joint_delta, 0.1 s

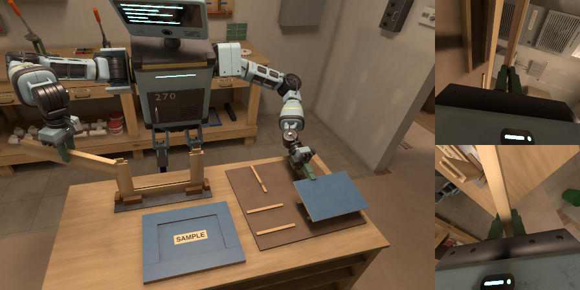R joints 145 60 -117 99 -77 91 -27, 484 -384 304, 4 -6 -100, 88 -47 6, 19. L joints 44 74 -51 100 -33 -27 21, 579 483 124, 97 5 -24, 24 1 97, 6. Torso joints 460. Base. Camera 1208 -77 869, -76 20 -62, 22 97 3

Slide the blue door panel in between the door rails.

R500500500500500501500482 L517518496521523511470494 B500500500
